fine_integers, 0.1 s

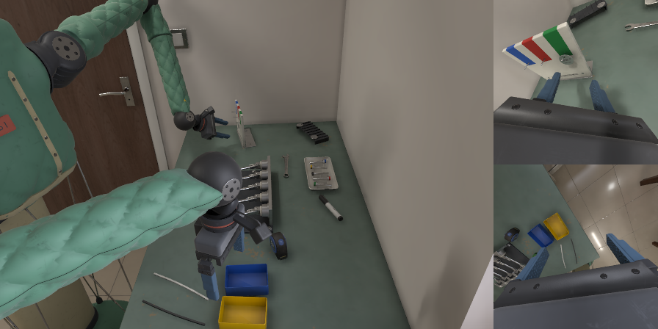R 764 -123 333, 0 0 -100, 0 -100 0, 110. L 346 751 107, 52 69 -51, 40 -72 -56, 56. Base. Camera 1007 -537 883, -34 76 -56, 93 37 -6
76417,-12285,33258,-31414,-1,25,11000,34572,75139,10696,-22258,-2331,-8693,5635,0,0,0

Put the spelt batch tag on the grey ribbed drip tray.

76385,-12301,33278,-31405,1,10,11000,33651,77574,10079,-21928,-2443,-8943,5635,2,-9,-1
